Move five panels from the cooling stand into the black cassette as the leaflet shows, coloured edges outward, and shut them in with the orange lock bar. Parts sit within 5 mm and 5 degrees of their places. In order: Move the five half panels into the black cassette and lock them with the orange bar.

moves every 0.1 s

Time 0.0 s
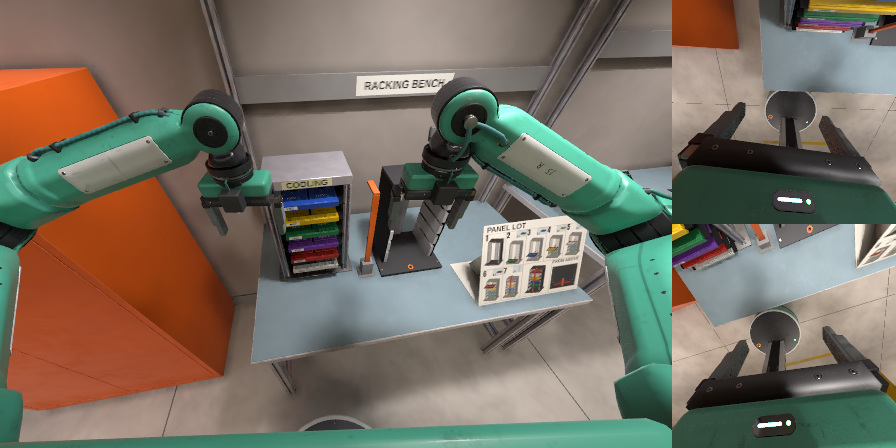C543 R546580335500600500600500502110e628565316 L461583336500600501600500503110e375554309

R500499499 L500499499
B496504500
B487513500
B476523500
B470530500
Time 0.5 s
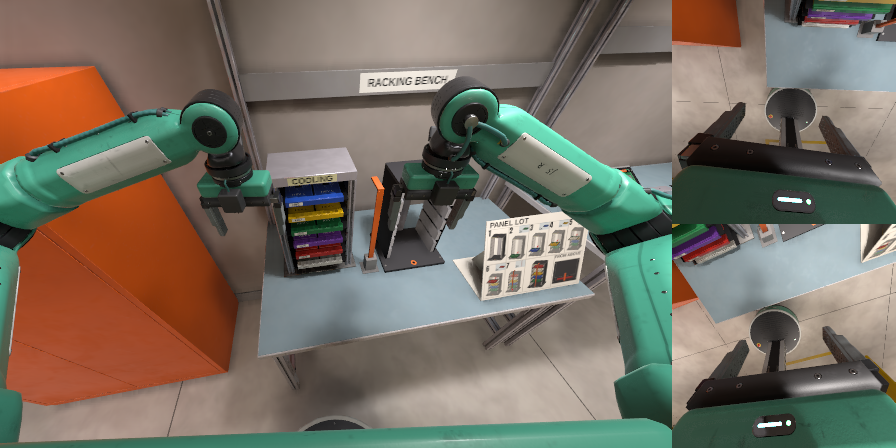C544 R545580335499600500600501502110e628564316 L460583335500600500600500503110e375553309

B470530500
R498499498 B476524500
B488512500
hold
hold
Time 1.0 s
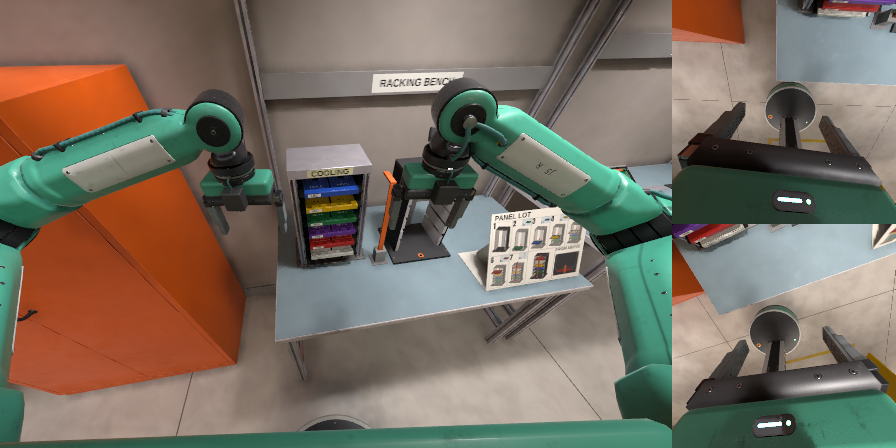C543 R546580336500600500600500502110e628565316 L461583337500600501600500503110e376554310

hold
hold
hold
hold
hold
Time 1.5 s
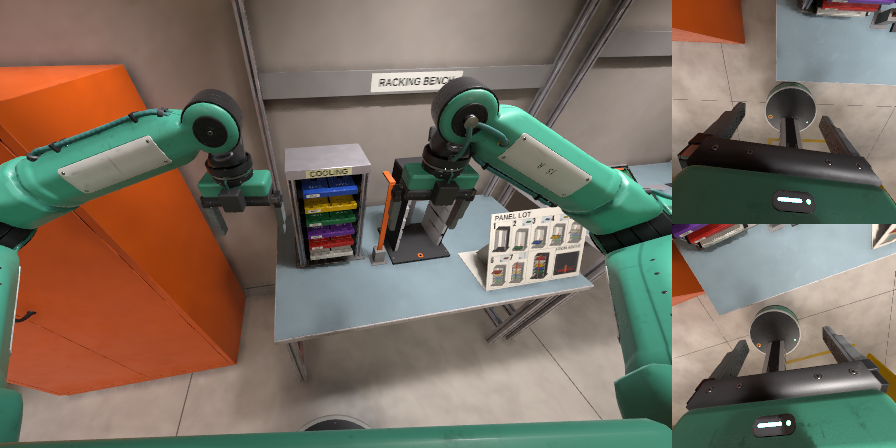C543 R546579335500600500600500502110e628565316 L461583337500600501600500503110e375553310

hold
hold
R497500498500501502500e501498499
R493502498499503504500e502496498
R489505498498505507500e505496496
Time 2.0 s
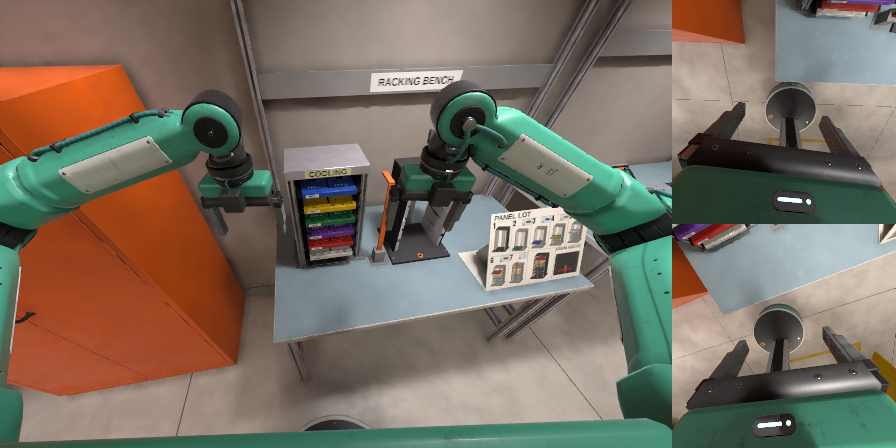C543 R544581335496600499600504499110e628564315 L461583336500600501600500503110e375554309

R484508499497508510500e506495495
R478510500495511514500e505499495
R473511500493513517500e504512496
R470512499492516519500e503521496
R468512499490517520500e501527496
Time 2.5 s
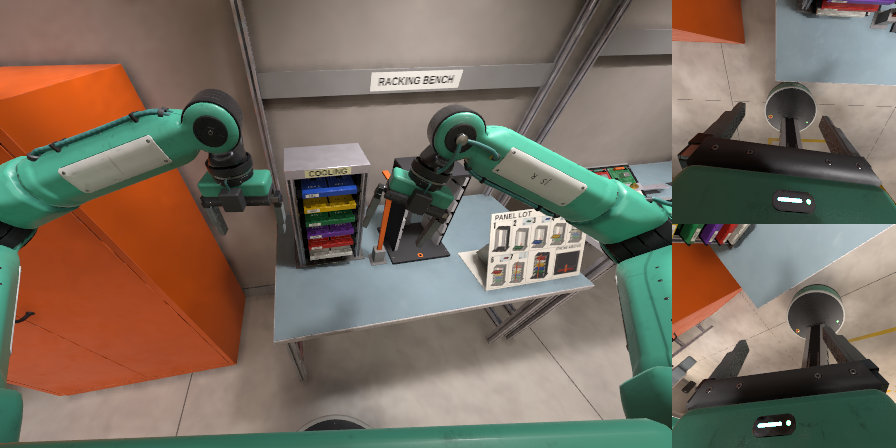C543 R532586336470595492593527477110e631567313 L461583336500600501600500503110e375553309

R468509500489517520500e499532496
R469507500488518520500
R471506500487518520500
R472504501486518520500
R474503502485517519500
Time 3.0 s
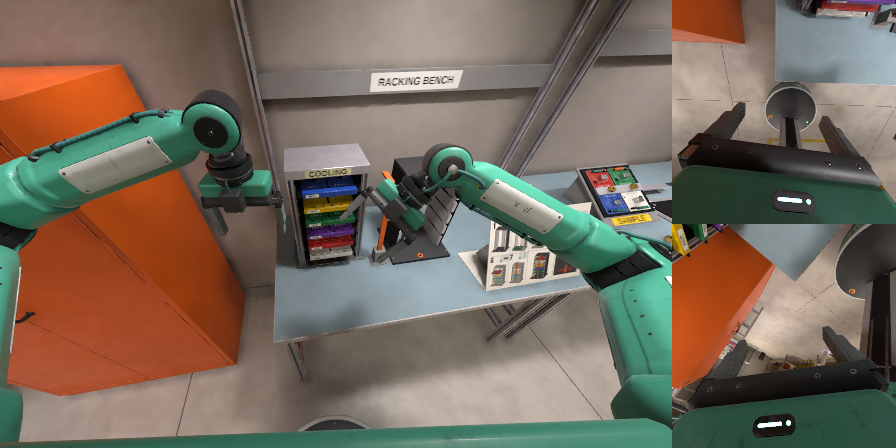C543 R514590337432572487562547438110e632582309 L461583336500600501600500503110e375554309

R476501503485517518500
R478501505484517518500
R479501506484516518500
R481500506483516517500
R483500506484515516500e499519491
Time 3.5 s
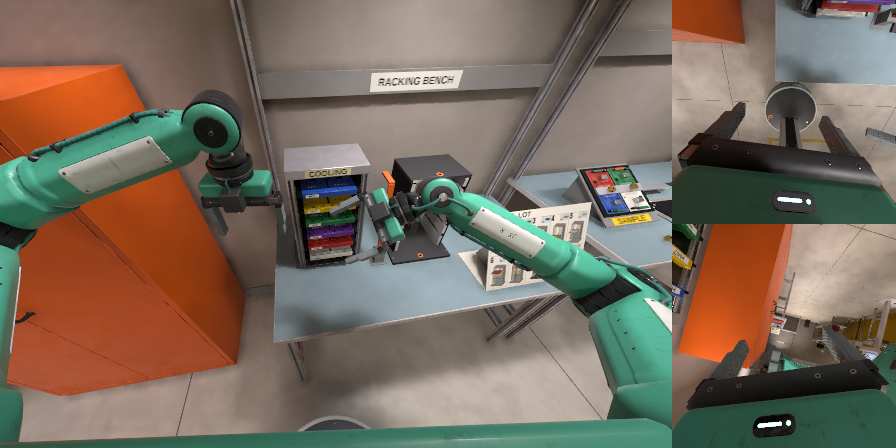C543 R503591340410543493524537410110e631595304 L461583336500600501600500503110e375554309

R490500504490509510500e503502496
Re507483502
Re509474504
Re508473504
Re507474504
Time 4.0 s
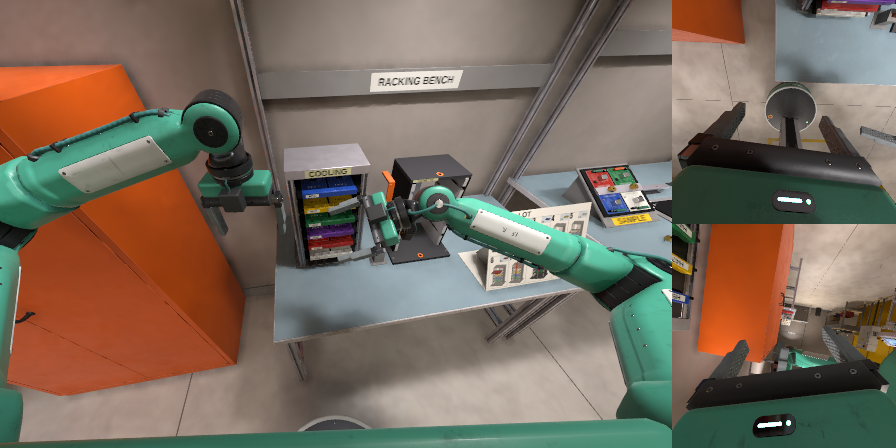C543 R502591341408538496518533407110e635588304 L461583336500600501600500503110e375554309

R500499499500501501460e504475504
R496499502495505505460e502490501
R491500507487510511460e498508499
R488502510482514515468
R488501512481515517500
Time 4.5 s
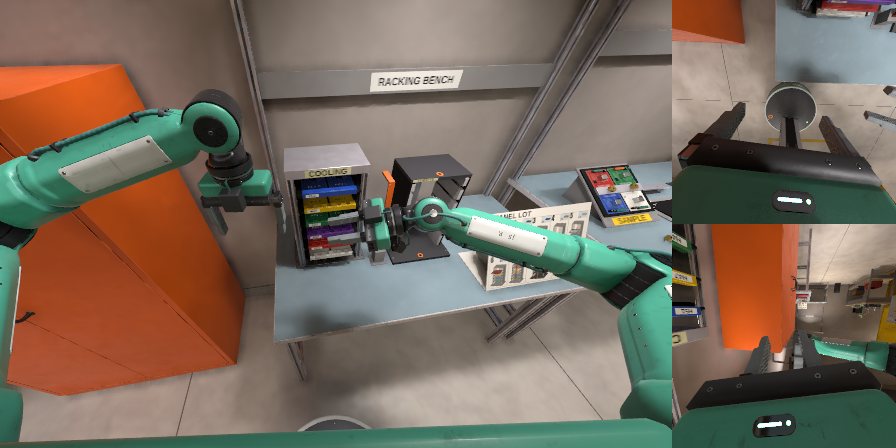C543 R498591345402522505498515401042e636585304 L461583336500600501600500503110e375553309

R489502512481515517500
R491503513481515516500
R492504514481514516500
R494505515481514517500
R495507515481515517500
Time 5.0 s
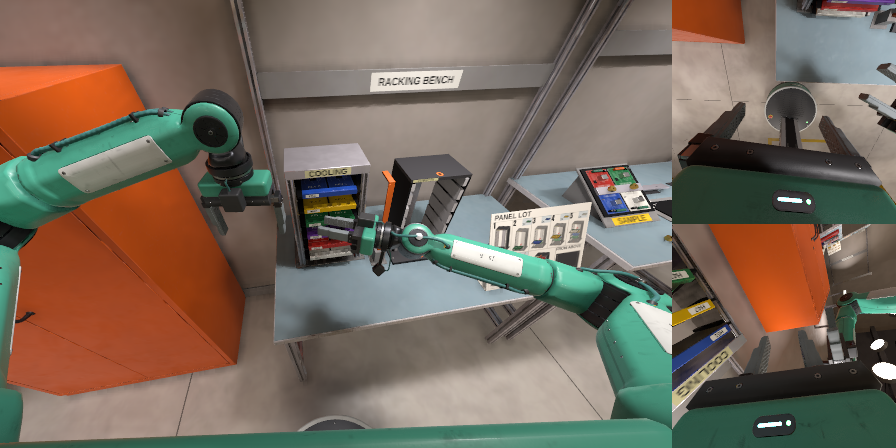C543 R493594353404497528474474407042e633598301 L461583336500600501600500503110e375553309

R497508515481515516500
R498509516481514516500
R499511516481514516500
R501514516482515516500
R503515515482516517500
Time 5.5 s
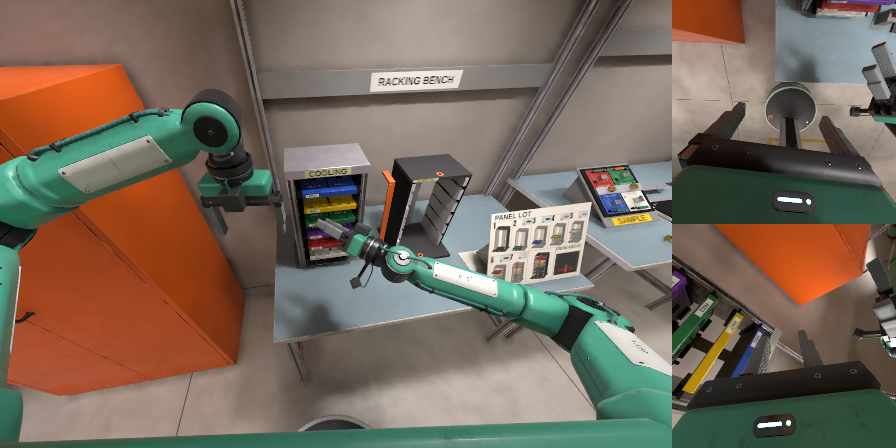C543 R493601363418485556466435432042e625613298 L461583336500600501600500503110e375553309

R504517514482516517500
R505518514482516516500
R506521513483516516500
R507522512484517517500
R509524510484518517500
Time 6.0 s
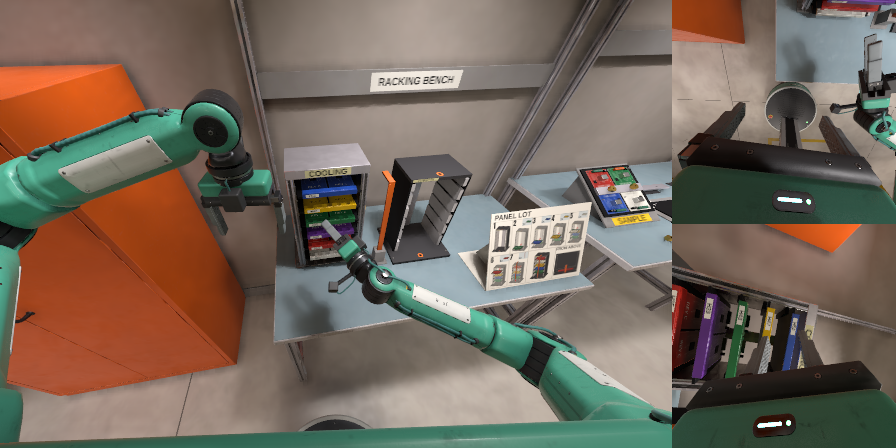C543 R496611370441485580474410464042e613632288 L461583337500600501600500503110e375553309

R510525509485519516500
R511526507486519515500
R511525504488518514500
R510521501491516511500
R509517500493513509500
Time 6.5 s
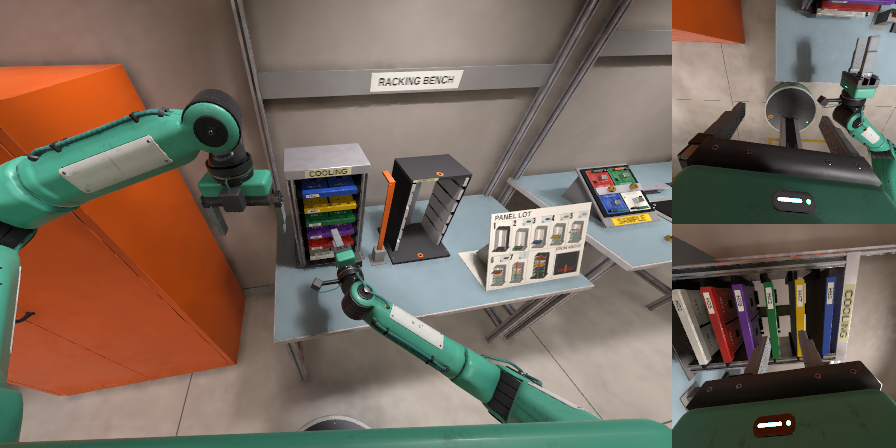C543 R503626374475497597494400495042e596648276 L461583337500600501600500503110e375553310

R507512500495509506500
R504507499497506504500
R502503499
R501500499
hold
hold
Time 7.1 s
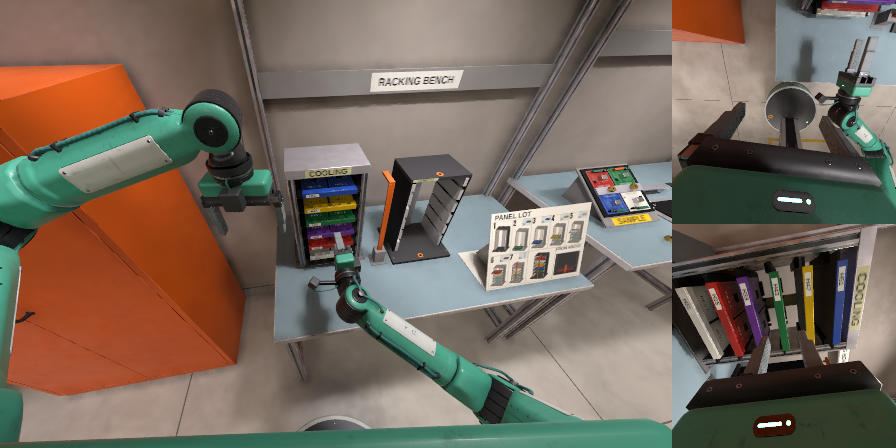C543 R504629374483499598499400499042e591651272 L461583337500600501600500503110e375554310

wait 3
R501498498
hold
hold
R499499505
R497500513500501501500
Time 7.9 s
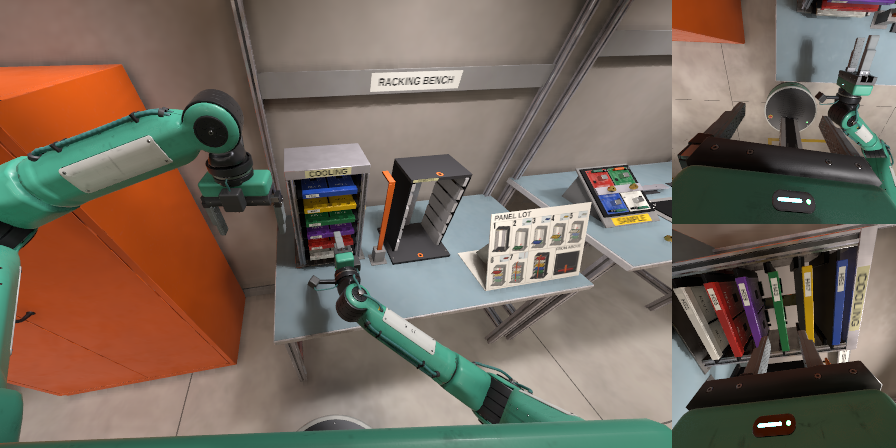C543 R504629376483499598499400499042e591651273 L461583337500600501600500503110e375554310

R494501523
R492501531499500501500
R492501534499500502500e486492524
R494501534
R494500531500500501500
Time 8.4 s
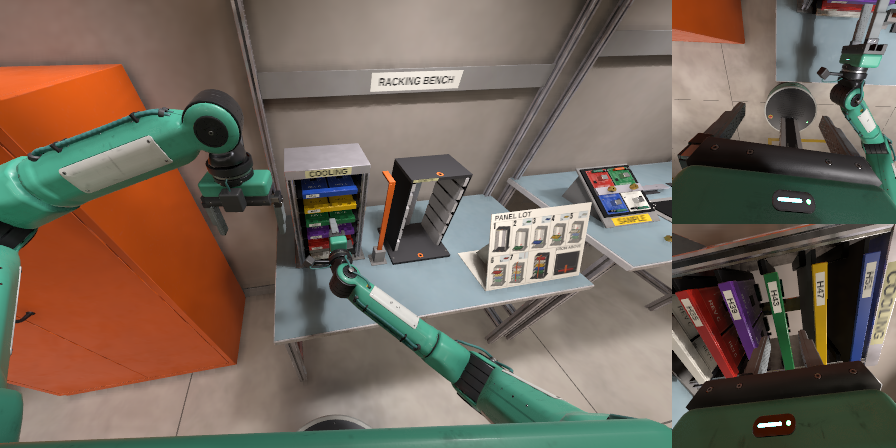C543 R500630393484500599502400500042e583648283 L461583337500600501600500503110e375554309

R496499528
R496499522
R498499516
R499498508
hold
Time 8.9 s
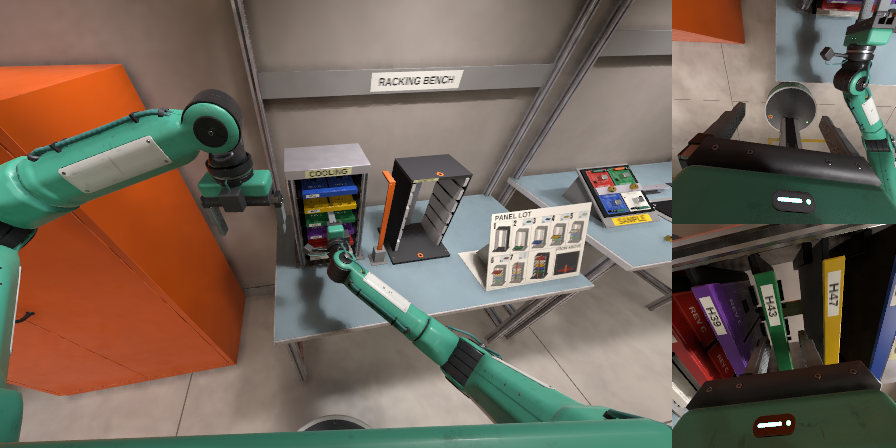C543 R498630402483500599502400500042e578645289 L461583336500600501600500503110e375553309

hold
R501499499500500500460
R501500499500500500460
R501499499500500500473
R501498499
hold
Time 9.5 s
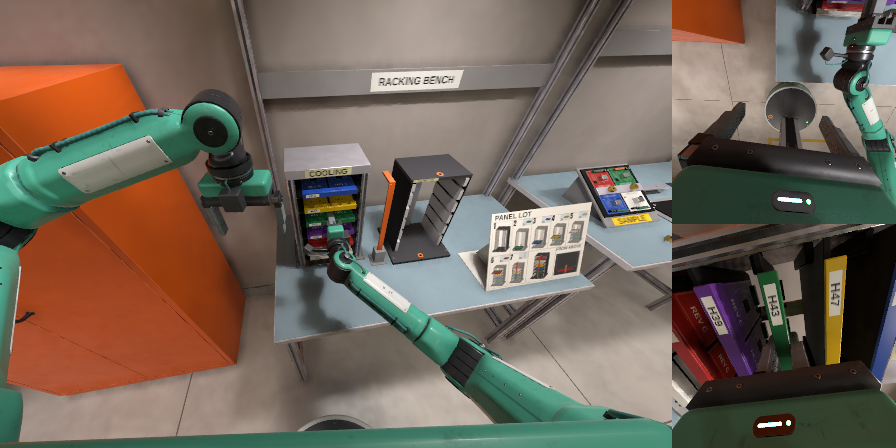C543 R498630402483500599502400501018e578645289 L461583336500600501600500503110e375553309

hold
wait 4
R503497493501500500500
R504496485
R505496471
R507496460502500501500e515509479
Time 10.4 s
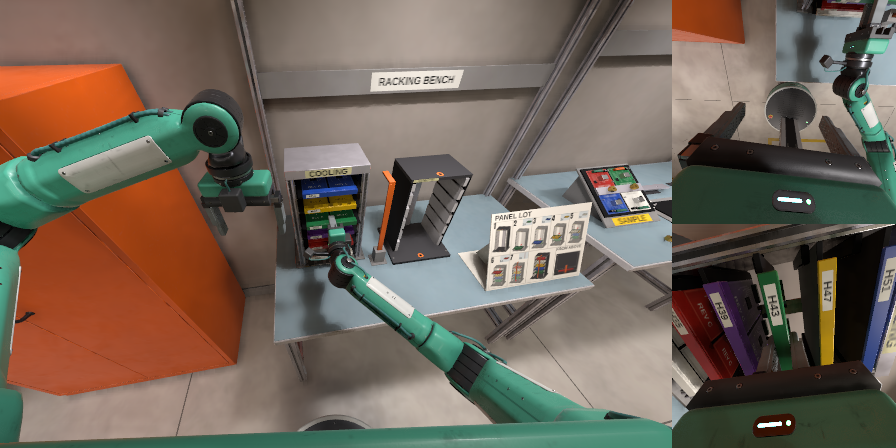C543 R499630396483501599502400501018e581647285 L461583336500600501600500503110e375553309

R509497452
R509497448
R509497447
R509498447
R511499448e519506467
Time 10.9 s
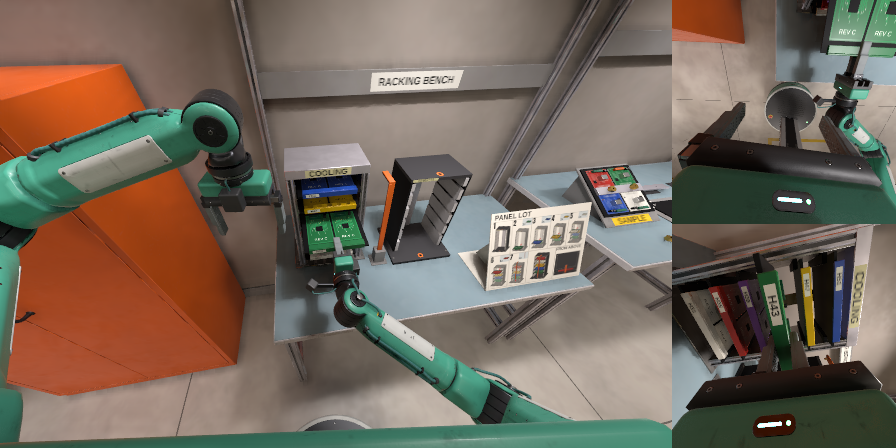C543 R503629372484500599502400500018e590652268 L461583336500600501600500503110e375553309

R514500452e521503468
R521504462e526499470
R529509475
R539514491
R546518502
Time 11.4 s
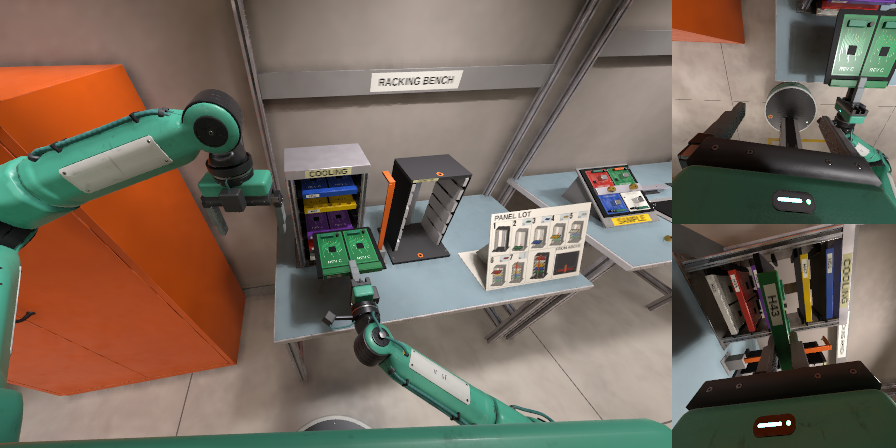C543 R517634353483500599502400500018e606651253 L461583337500600501600500503110e375554310

R549519506
R549519507e539479489
R549519507
R549519508
R548519507
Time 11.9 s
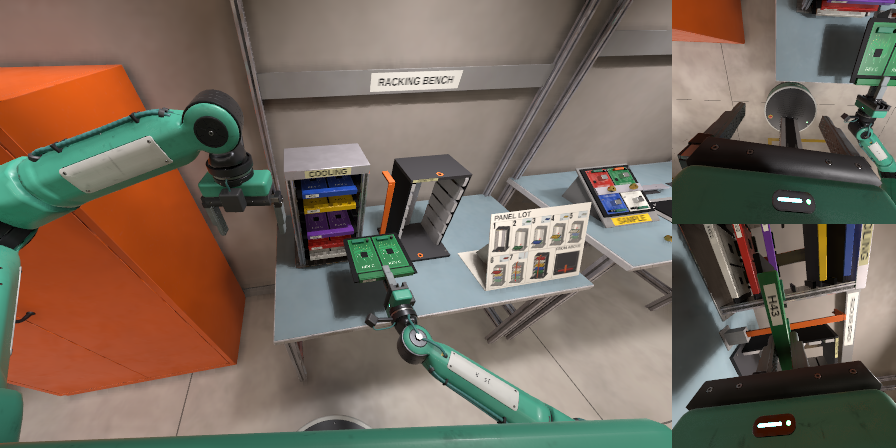C543 R543645357483499599503400500018e626639246 L461583337500600501600500503110e375554310

R548518507
R549519507
R548519508e521481495
R549519508e520481498
R548519508
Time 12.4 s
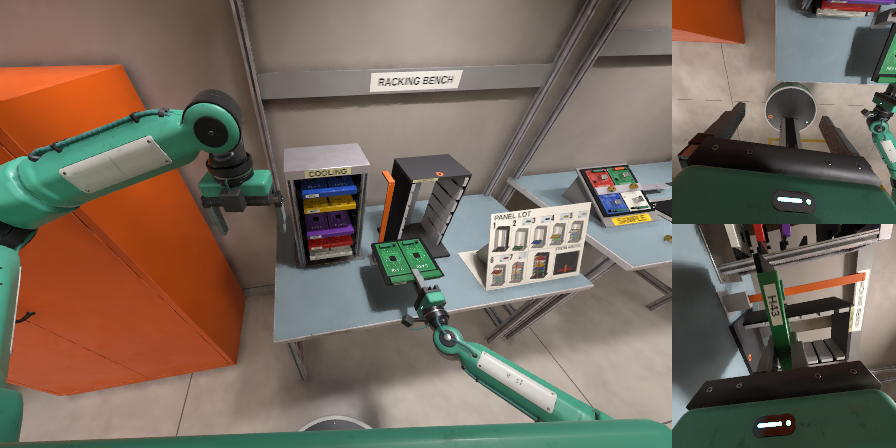C543 R569656362483499599502400500018e638628242 L461583337500600501600500503110e375554310

R548519507
R548518507
R548519507
R547518509
R539515513
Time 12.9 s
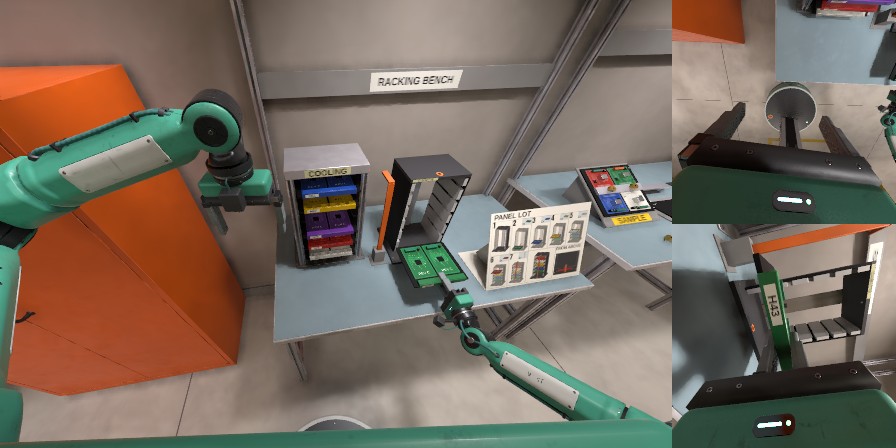C543 R595667366483499599502400499018e645621242 L461583337500600501600500503110e375553310

R528511518
R515505520
R504501519
R499498514
R498497507
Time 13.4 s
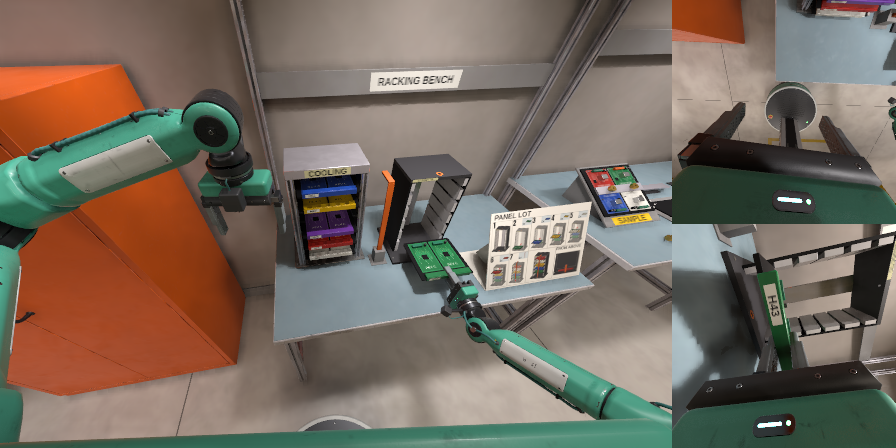C543 R603671376484499599502400500018e643622249 L461583337500600501600500503110e375553309

R498497503
hold
R499498500
R499498500
hold
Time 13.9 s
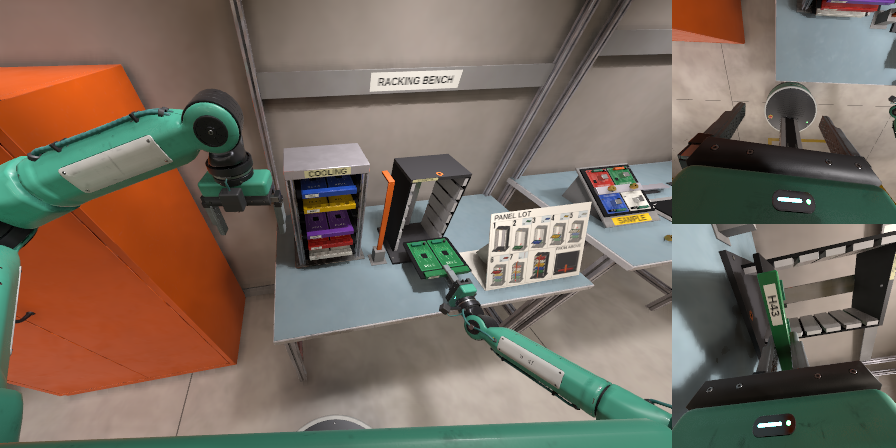C543 R602671378484499599503400500018e643622250 L461583337500600501600500503110e375553310

hold
hold
hold
R499497499
R498497499
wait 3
R495499503
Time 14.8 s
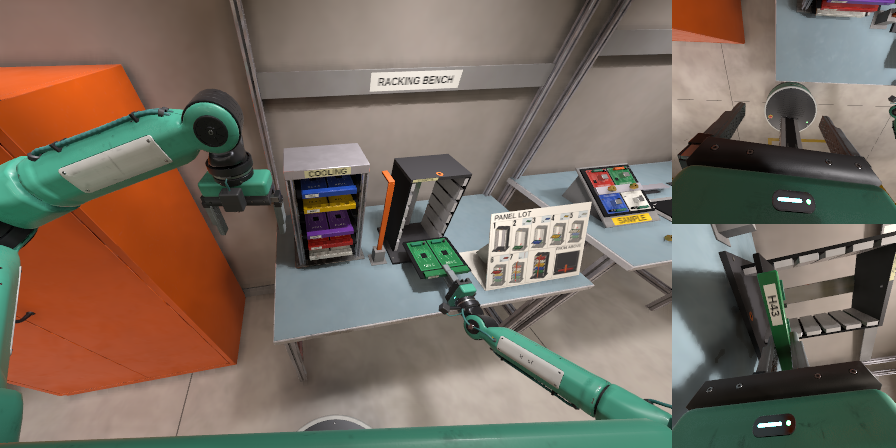C543 R602671378484499599503400500018e642623250 L461583337500600501600500503110e375553310

R492501507
R491501514
R493499520
R493498527
R493498533
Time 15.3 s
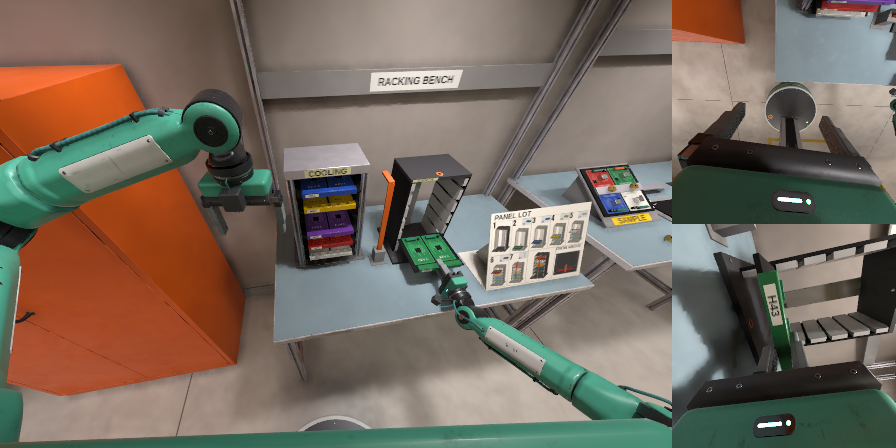C543 R598672387484499599502400500018e637627257 L461583337500600501600500503110e375553310

R493497540
R492497544
R491497546
R492497544
R494497535
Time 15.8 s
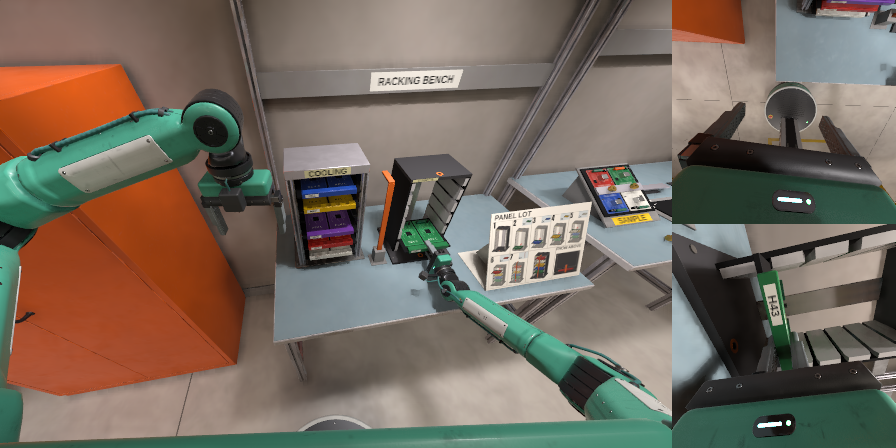C543 R595672411483500599502400500018e626629276 L461583336500600501600500503110e375553309

R495497526501500500500
R497497516
R498497510
R498497504
hold
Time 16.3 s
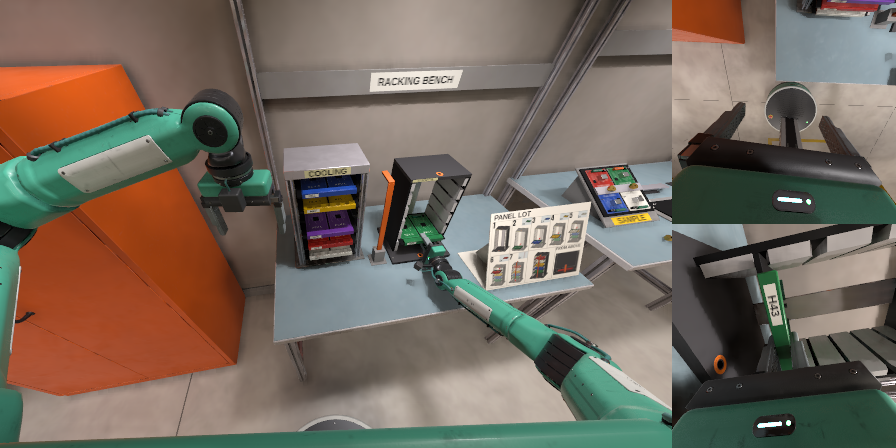C543 R593672420484500599502400500018e621628285 L461582336500600501600500503110e375553310

R499497503
hold
R499498500
hold
R499498500
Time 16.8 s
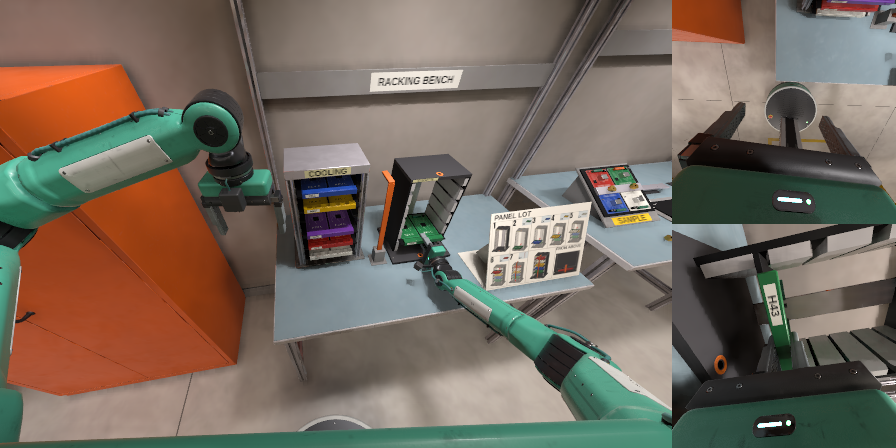C543 R593673419484499599502400500018e621628285 L461583337500600501600500503110e375553310

hold
R499498499501500500500
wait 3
R499498499
hold
hold
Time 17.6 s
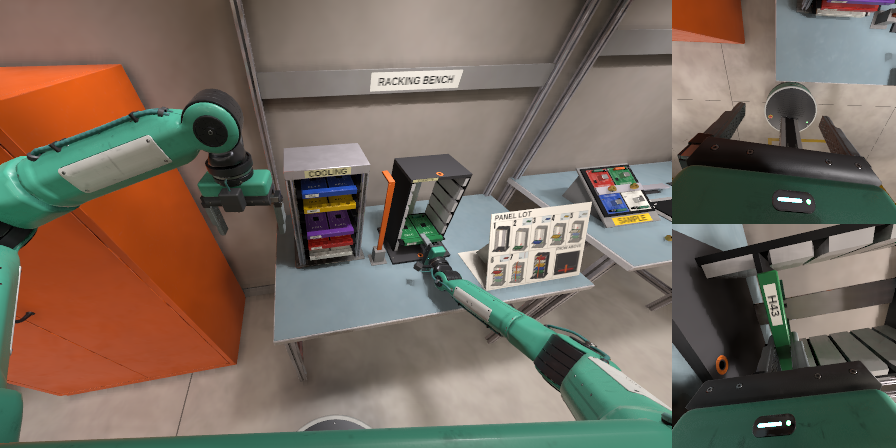C543 R593673419484499599502400499018e621629284 L461583336500600501600500503110e375553309

hold
hold
R500498499500500500516
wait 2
R499499498
R499498496500500500508
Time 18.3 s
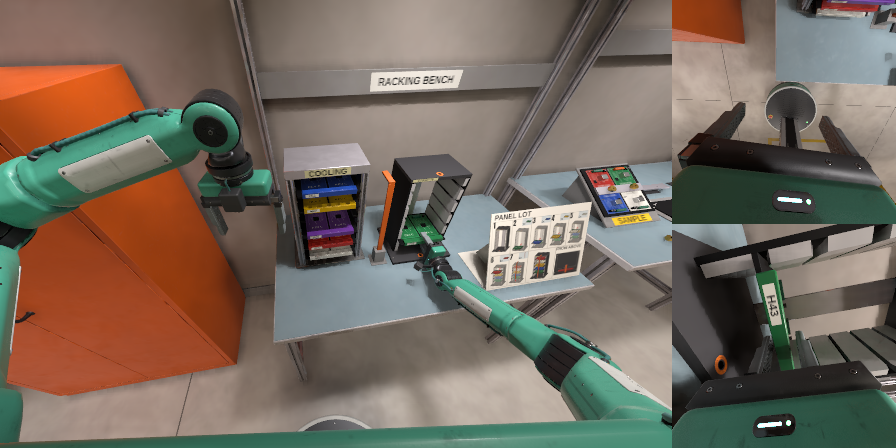C543 R593673419484499599502400500034e621628285 L461583336500600501600500503110e375553309

R500497492
R502497483
R505498469
R504497460
R499494460
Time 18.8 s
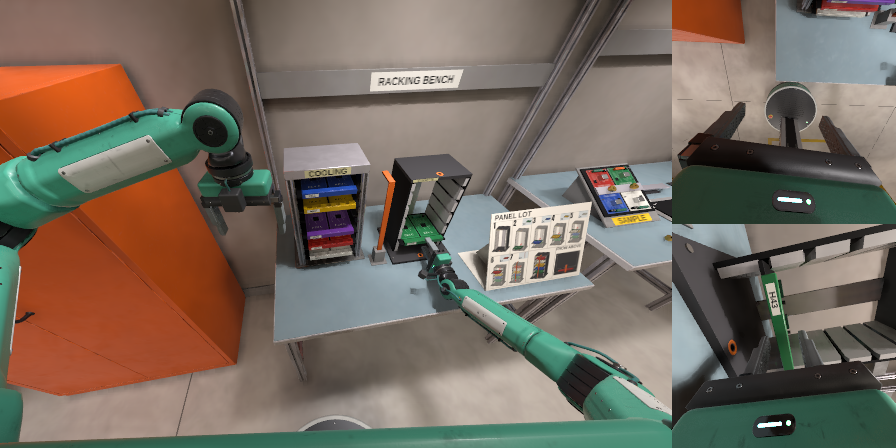C543 R595672407484500599502400500042e628629273 L461583336500600501600500503110e375553309

R488488469
R476479480
R465472488
R458468492
R456467492
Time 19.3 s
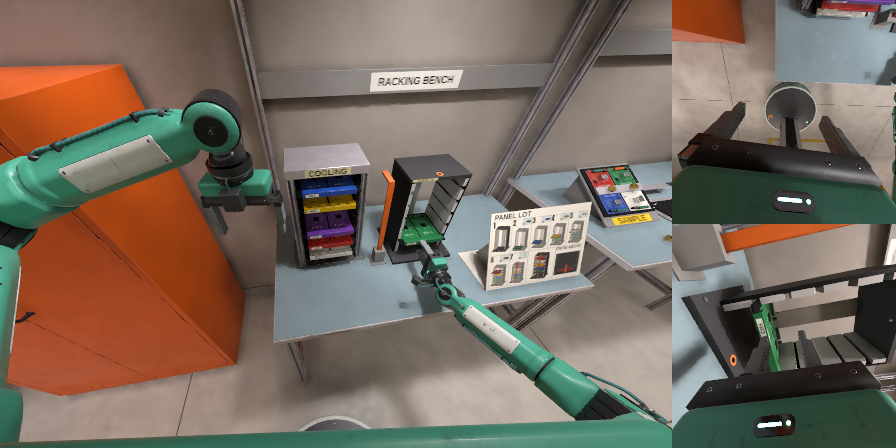C543 R581661397484500599503400500042e628635261 L461583337500600501600500503110e375553310

R456466492e491507503
R456466492
R457465493
R457466493
R458467493
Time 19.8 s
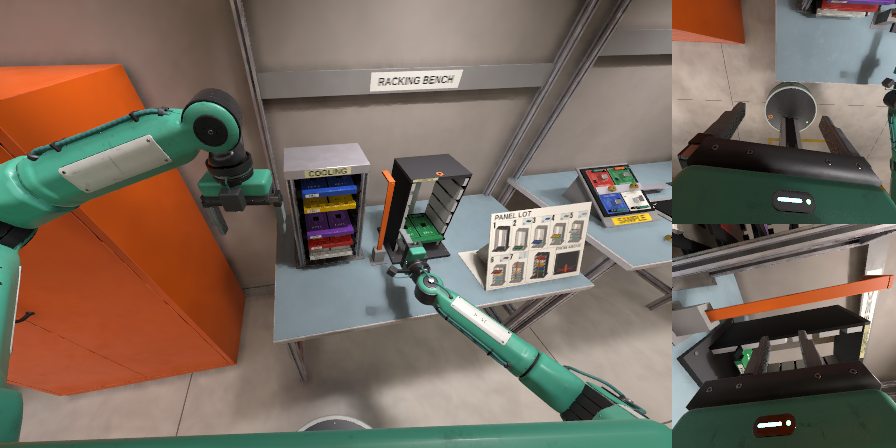C543 R558643393484499599503400500042e625636266 L461582337500600501600500503110e375553310

R457466492e490497523
R457466492
R457466493
R457466493
R457466493
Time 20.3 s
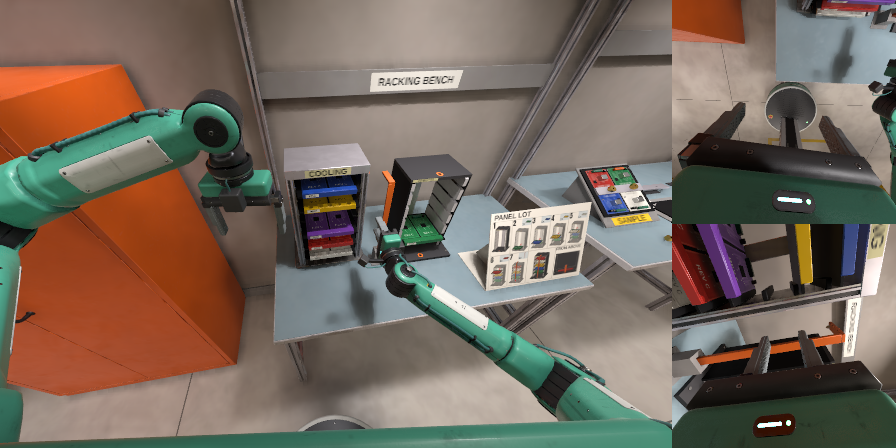C543 R535625390484499599502400500042e616636277 L461583337500600501600500503110e375554310

R457466492e473502527
R457466492e471501528
R457466492
R458467493
R461469493
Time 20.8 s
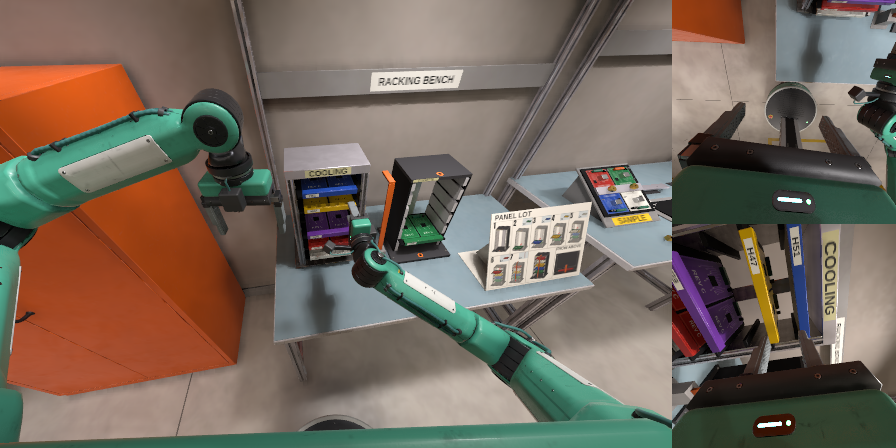C543 R512607386483500599502400500042e600637291 L461583337500600501600500503110e375553309

R469474493
R479482495
R488490497
R496495498
hold
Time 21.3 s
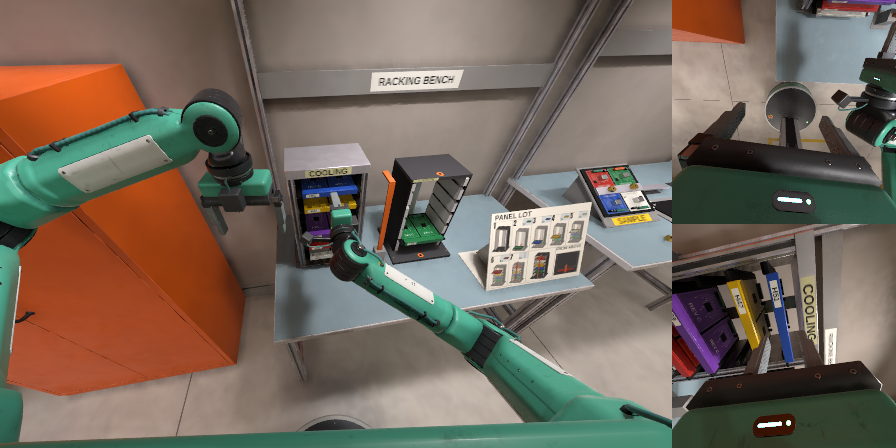C543 R501599384483500599502400500042e589637297 L461583336500600501600500503110e375553309

hold
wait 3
R502500499
R503500500
hold
R501499499
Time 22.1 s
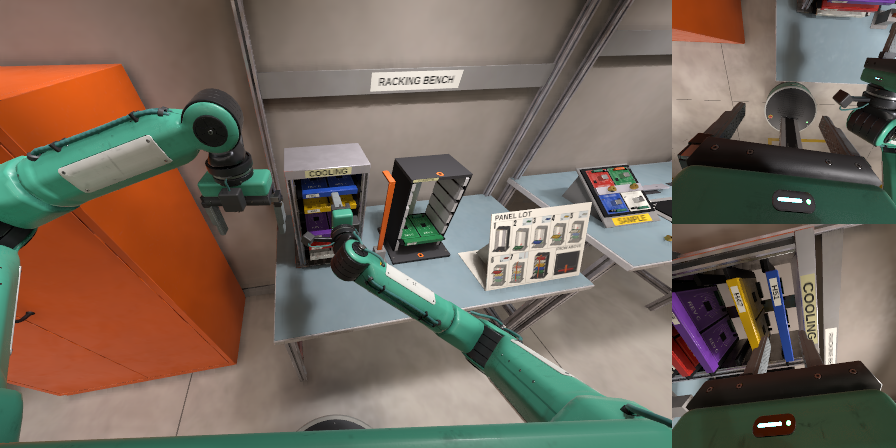C543 R502600384483500599502400500042e590637297 L461583337500600501600500503110e375553309

hold
hold
R499499503
R498499509
R496500517
R494500524e493490514
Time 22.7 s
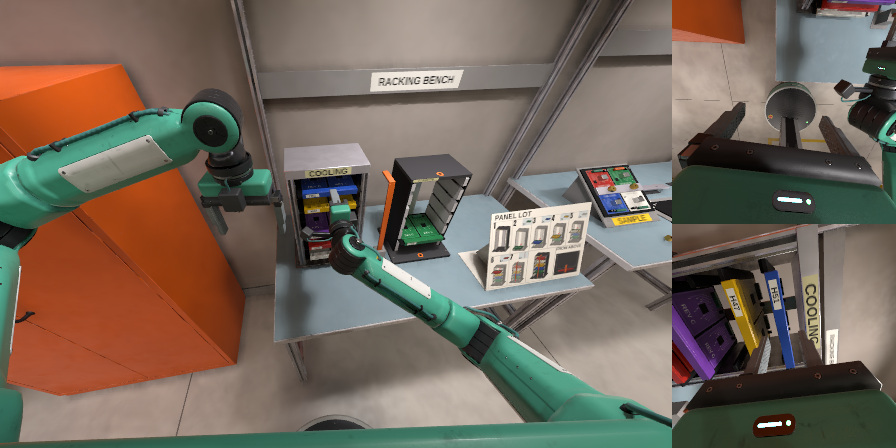C543 R500600390483500599502400500042e588636299 L461583337500600501600500503110e375553310

R494499527
R495499526
R497499521
R498499515
R499498507
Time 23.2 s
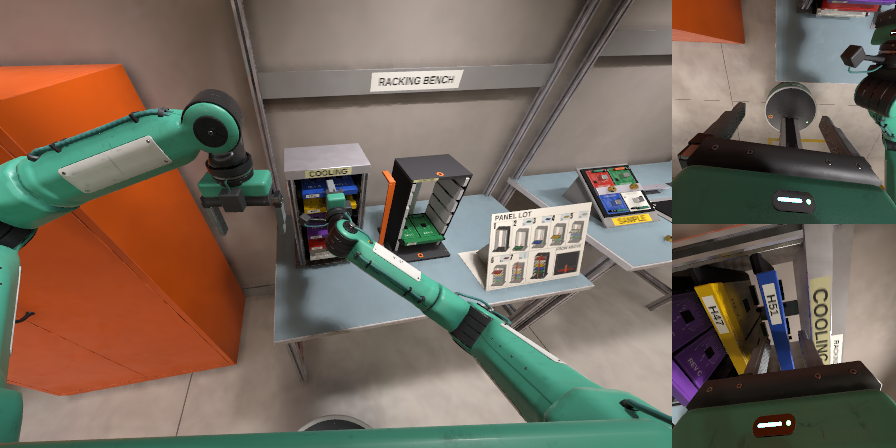C543 R498600402483500599502400500042e584632305 L461583336500600501600500503110e375553309

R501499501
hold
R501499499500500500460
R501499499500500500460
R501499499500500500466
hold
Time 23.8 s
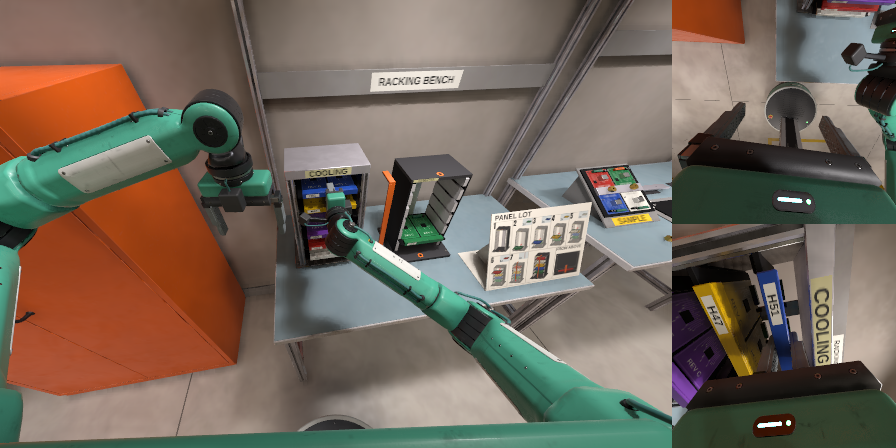C543 R498600402483500599502400500018e584632305 L461583336500600501600500503110e375553309

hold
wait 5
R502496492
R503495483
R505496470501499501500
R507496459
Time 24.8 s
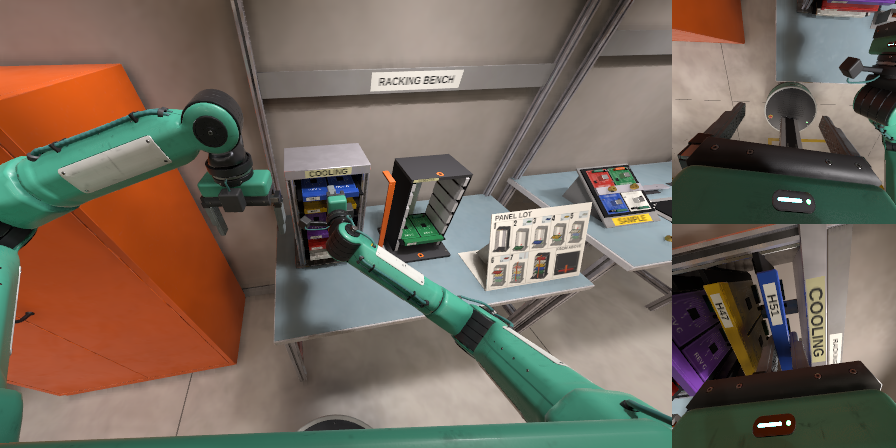C543 R499599395483501598502400501019e586633302 L461583336500600501600500503110e375553309

R509497450
R510498446e514513478
R510499445e514513477
R510499446e512513476
R512500448e513512475
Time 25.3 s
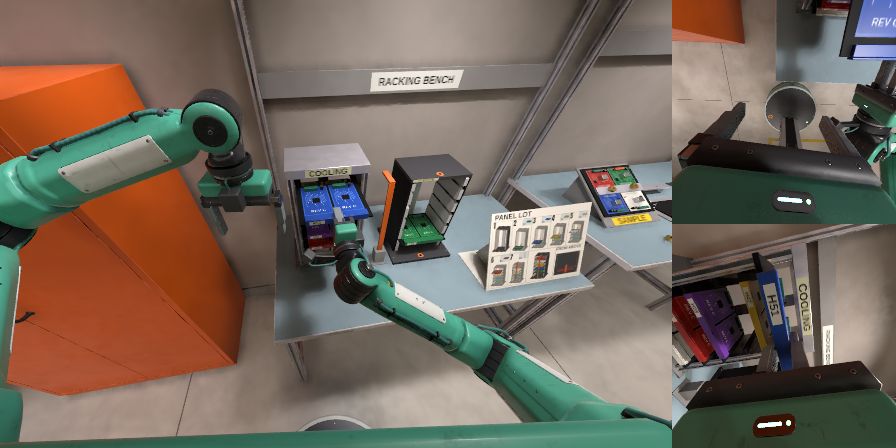C543 R504599368482500598503400501018e593641290 L461583336500600501600500503110e375553309

R516502452e517510474
R523508464e527505472
R532514479e538498471
R540521494e548490471
R546525503e552484471
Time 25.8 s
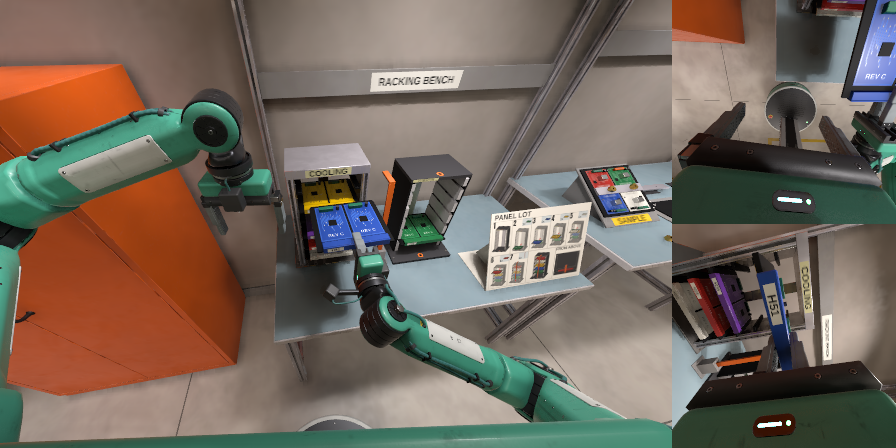C543 R518606353482500598503400501018e610642275 L461583337500600501600500503110e375553310

R548527507e551479472
R548527506501501500500e547477472
R547526506e541476473
R546526506e536475474
R547527507e532475476
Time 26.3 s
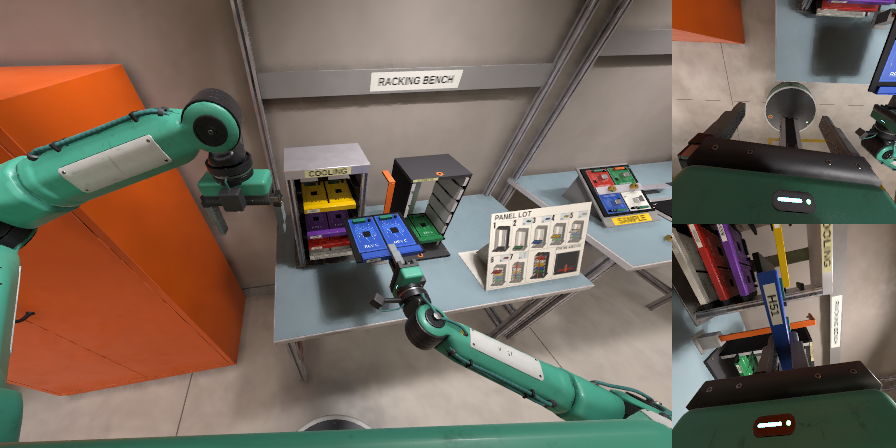C543 R543621357483500598503400500018e635629259 L461583337500600501600500503110e375553310

R546526507e527476478
R547526507e523477480
R547526506e519479482
R546527506e516482485
R546526506e512484488
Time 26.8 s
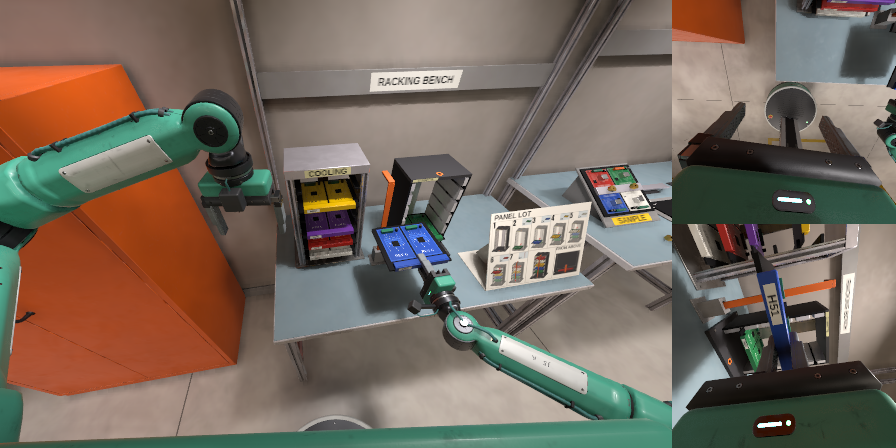C543 R568636361483500598503400500018e648616249 L461583337500600501600500503110e375553310

R547526507e510486490
R546526507e508489492
R546526507e505492495
R544526507e503494498
R538522512
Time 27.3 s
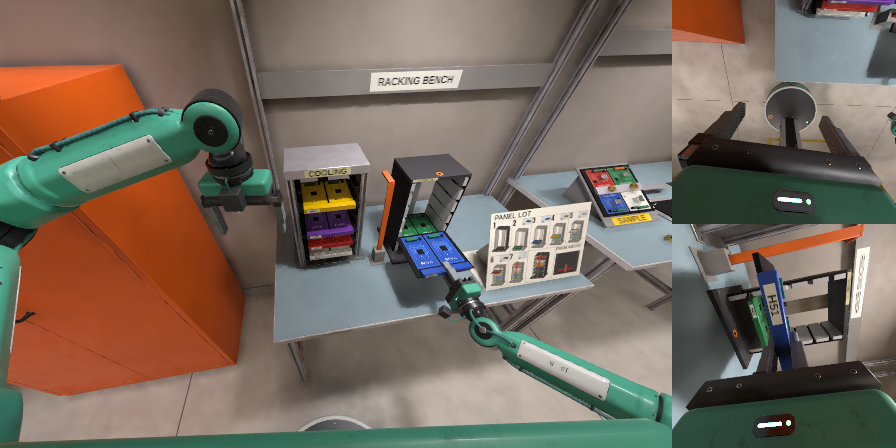C543 R593652365483500598503400500018e652609244 L461583337500600501600500503110e375554310

R529516518
R515509522
R504503521
R498499514
R498497508
